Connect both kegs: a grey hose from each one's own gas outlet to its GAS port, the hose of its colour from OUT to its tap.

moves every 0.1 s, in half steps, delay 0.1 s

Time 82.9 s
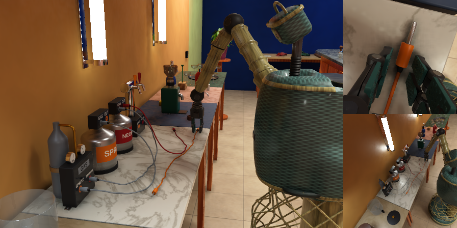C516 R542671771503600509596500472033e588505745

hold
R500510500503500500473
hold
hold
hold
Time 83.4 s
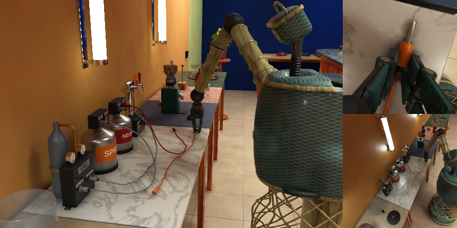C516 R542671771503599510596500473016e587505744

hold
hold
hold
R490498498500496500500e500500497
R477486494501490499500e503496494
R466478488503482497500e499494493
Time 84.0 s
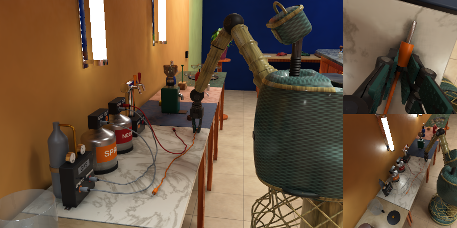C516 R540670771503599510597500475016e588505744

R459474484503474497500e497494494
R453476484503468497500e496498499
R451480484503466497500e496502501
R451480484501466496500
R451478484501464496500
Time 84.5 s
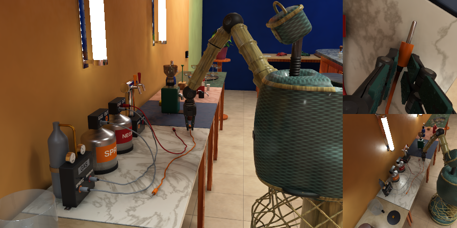C516 R527664767504599513600496506016e587504743

R449476485503464497500
R452476485503466497500e496504501
R451474487503466497500e500506506
R451476487503466497500e499508507
R452476485501466496500e494508506
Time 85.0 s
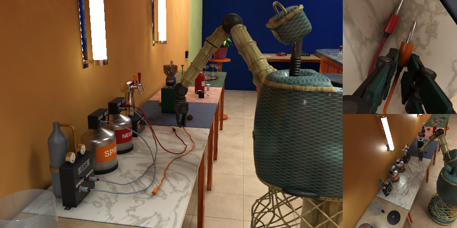C516 R513657763502599517592492538016e586506744

R452476485503464494500e493508504
R451480484504464496500e490510504
R448484484503466497500
R449488482503466497500
R448494481503466497500
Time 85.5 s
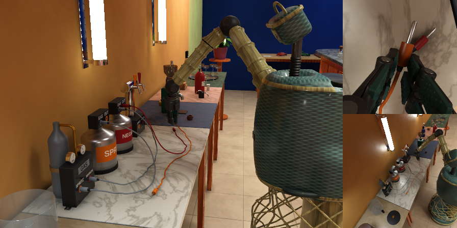C516 R500652759501598519576487564016e583508745

R448502478501464496500e473522507
R448504481501464496500e472526508
R449508482503466497500e470524504
R448510481503466497500e467526501
R448512481503466497500e467526501
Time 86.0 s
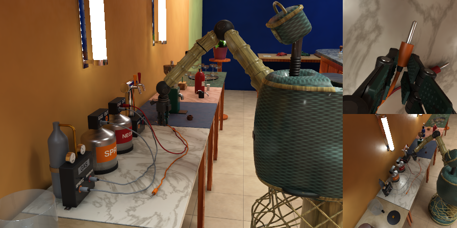C516 R484654754498598521546482587016e573515746

R449512485503466497500e467526501
R451512490503468497500e470526501
R456510492501470499500
R465506495501480499500
R476504498501490499500
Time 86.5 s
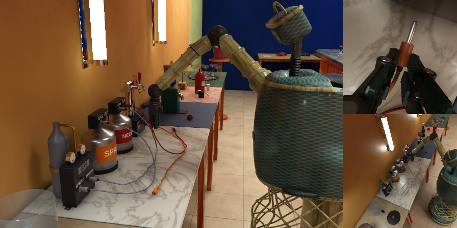C516 R471657752495597522521479596016e565522746

R487500498500496500500
R496500499
hold
hold
R492500500
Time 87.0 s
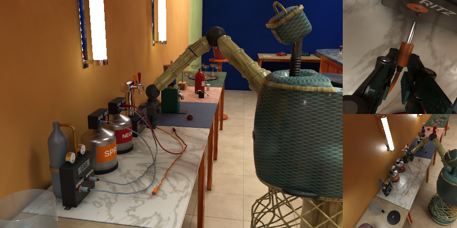C516 R469658752495597522519480596016e564523746

R484500501500498500500
R482500501
R483500503
R484500501
R489498500
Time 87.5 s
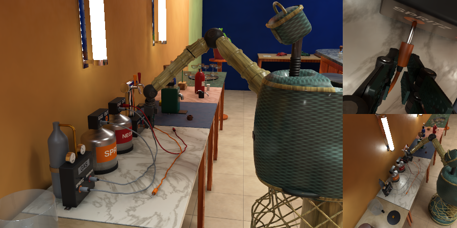C516 R465658752495598522518480596016e561525745

R493498501
hold
hold
R492498500501500501500e496504501
R482498501503500503500e492508500
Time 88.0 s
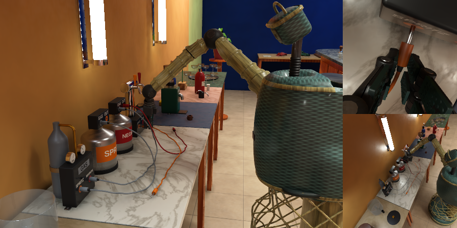C516 R463658752494597522517480596016e560526745

R479498501e489508497
R479498501500500503500e492506497
R479498501500500506500
R477498503
R473498504
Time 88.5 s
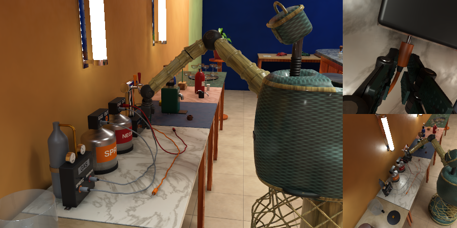C516 R460658753494597522518480596016e558528745

R470496504
R473496504
R475496503
R475496503501498507500
hold
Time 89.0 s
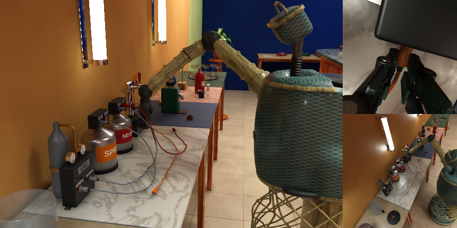C516 R458658753494597522518480596016e556529745

hold
R489498503501500504500
R500498503501500501500
R501498501
R500498500500500500514
hold
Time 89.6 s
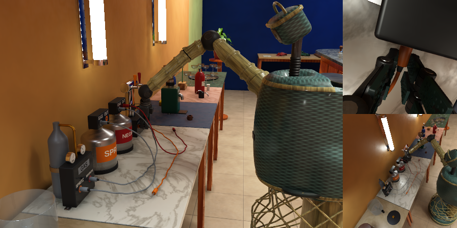C516 R458658753494597522518479596016e557528744

R500500500
R503500500
R504496499
R511486494500502500500e511490503
R518474490500508500500e520482503
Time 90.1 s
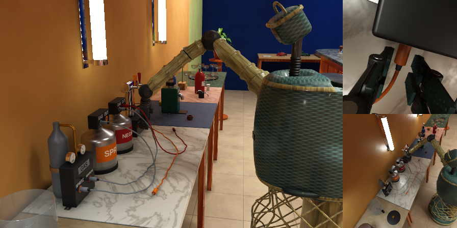C516 R459657754494597522519480596030e558527745

R524468488499516501500
R528468489497522503500
R535470493496528504500
R542474498496534504506
R547482508496536504500
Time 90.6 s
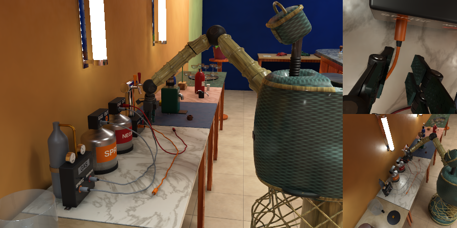C516 R467650752496598520538483591031e564521744

R547492516496534504507e534482509
R545502523496534504500e531490514
R544508527494534503505e527492513
R542512529494534503500e524494510
R542512529496536504500e523496512
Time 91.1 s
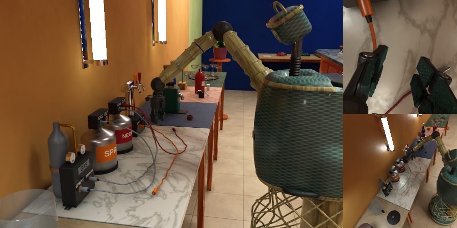C516 R479649757498599517567489574047e573515746

R542512526496536504503e523494509
R542514526496534504500e520494509
R542514526497534503500e521494507
R544512525497534503500e521494507
R546514522496534504500
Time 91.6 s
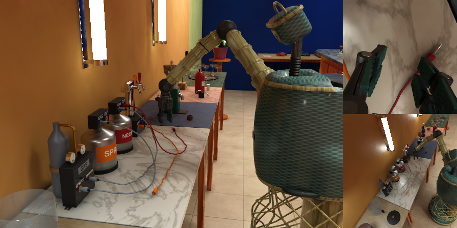C516 R491653765499599514588494548050e579514749

R546512519496534504500
R542514515496530504500
R538514510497526503500
R530516507499520501500
R521516502499512501500e504502504
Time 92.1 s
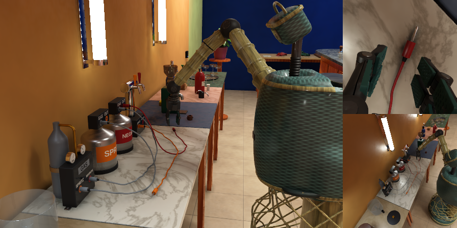C516 R504658770498599511598499519050e584512749

R510510499e503504506
Re501502501
R500500500
hold
R501502499
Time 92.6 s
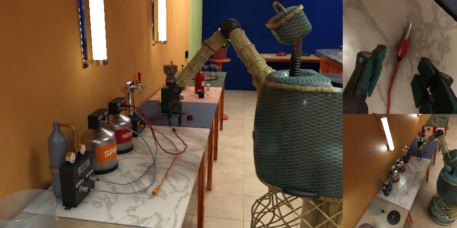C516 R505660770498599510598500517050e585512750

R501518499
R500534500500502500483
R497536500
R497532500e479518504
R500524500e484514504
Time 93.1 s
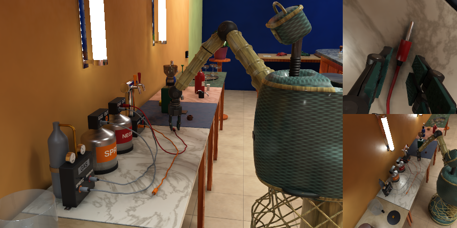C516 R505667770499599510599500516033e580516751

R501520499e487512504
R500514497e490508501
R500508497e494504500
Re497502500
R500504500500500500467
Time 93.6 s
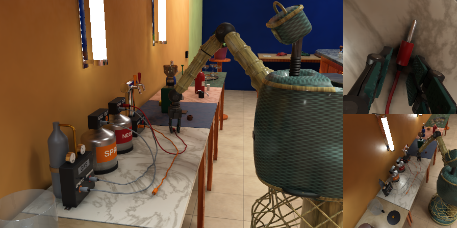C516 R505671770498599510599500517033e578518751

hold
hold
hold
hold
hold
R490492501500498500500
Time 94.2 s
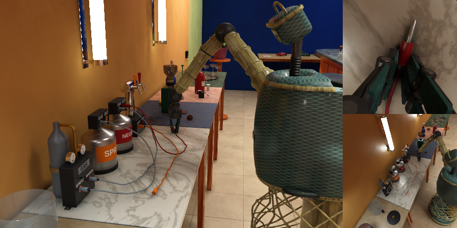C516 R505671770498599510599500517016e578518751

R477480503500492500500
R475478503499484501500e522510520
R477484503499478504500
R477488505497470506500
R474488505494466506500
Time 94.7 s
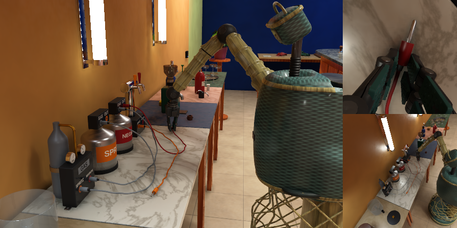C516 R499667771495600509595502530016e583521756

R475490503494466506500
R476490504496466504500e531536540
R475490503496466504500e528538540
R475490503497466506500e526538536
R476492504497466506500
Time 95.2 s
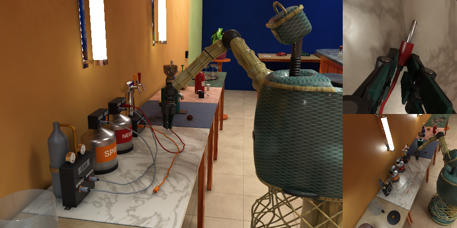C516 R492664772490599502582507557016e590529765

R476490504496466504500
R476486504494466506500
R477486503494466506500
R477484503496466504500
R477484503496466504500e510538521
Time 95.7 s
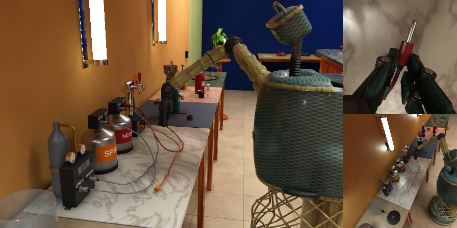C516 R486662774486599493558514580016e595539773

R476486501496464504500e507540521
R477488503497466506500
R477490503497470506500
R476490501496472504500
R475494503497480503500
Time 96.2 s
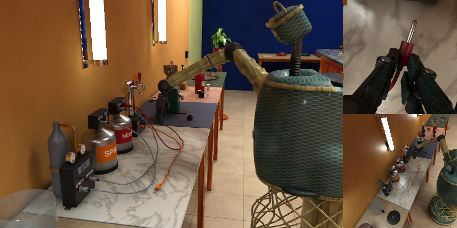C516 R479658775486598485529519594016e595548777

R475498503499490501500
R484498501
R494498500501498501500
hold
hold
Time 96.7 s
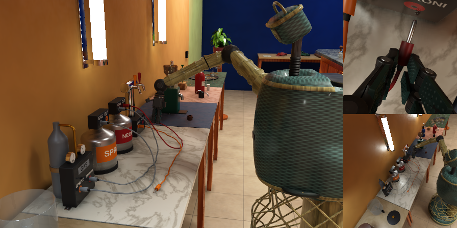C516 R474658776486597482518520596016e591551777

hold
hold
hold
R501496496
hold
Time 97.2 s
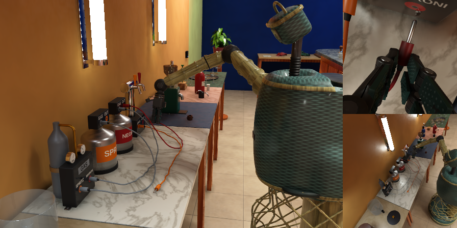C516 R474658775486597482519520596016e591551777

hold
R500498500
hold
R494500497
R486500494
R482500496
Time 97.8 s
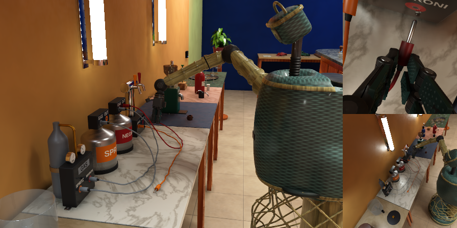C516 R474658775486597482519520596016e591551777

R482500498
R483498500500500500500
R486498500e487510498
R490500501e492510500
hold
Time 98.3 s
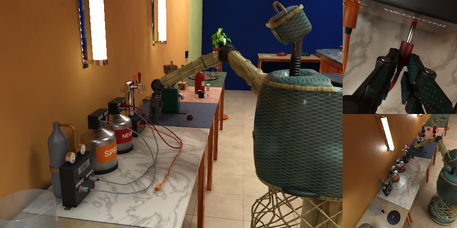C516 R469658775487597482519520596016e586552775

hold
hold
R492498500
R483498500500502503500
R479498501
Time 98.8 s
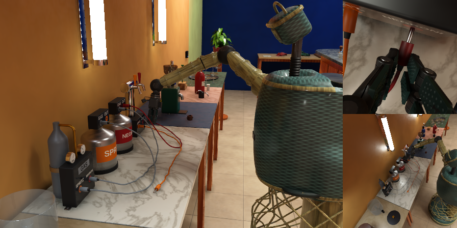C516 R467658775486597482519520596016e585552775

R476496501501500504500
R473496504
R476496504
R470496504
R466498502
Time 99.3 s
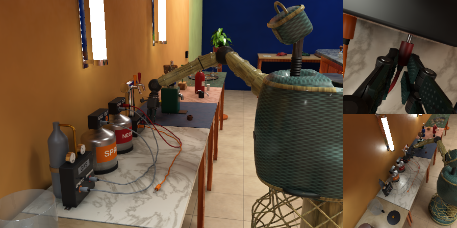C516 R465658776487597482518521596016e581552773

R463498502501502507500
R469496502503502509500
hold
R476496501
hold
hold
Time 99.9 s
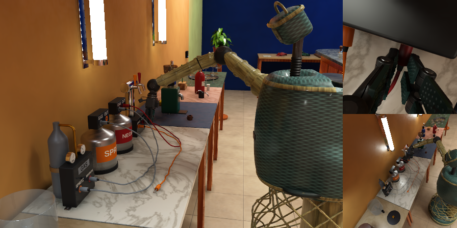C516 R463658776487597482519520596016e579552772

R490498501500500506500
R500498500499500501500
R501498499
R499498496500500500514
R499498499
hold
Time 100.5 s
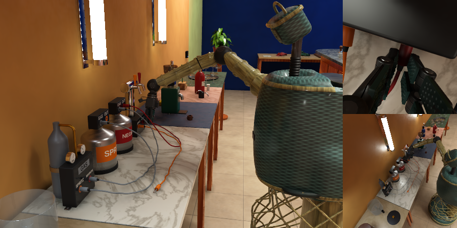C516 R462658776487597482519520596026e579552772

R503498500
R504496499
R511484494501496501500
R524468490501490501500e534490512
R538452482501486501500e549486516
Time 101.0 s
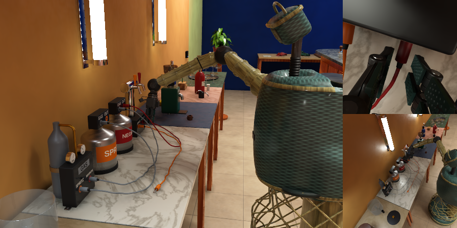C516 R464657776486597482518520596030e581551773

R551442475501484501500e563478516
R561436462501484501500e572476516
R568436450503482500500e578478516
R570442437503480500500e575482514
R567450426503480500500e568484509
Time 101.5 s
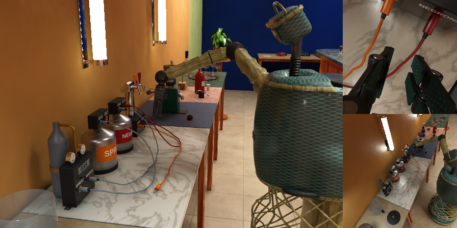C516 R478642768487598482503518598030e600546778

R562458417503480500500e555486505
R558466410501480499500e544486502
R552472404501480499500e534486500
R549478402501480499504
R546482399501480501500
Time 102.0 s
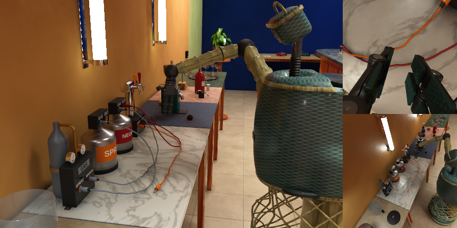C516 R495631745489598483484515597030e615542779

R542486394501480501505e504478490
R538488393500480500500e493476487
R534494394501480499503e480472483
R529498393503480500500e473468479
R527498390501480501503e466464474
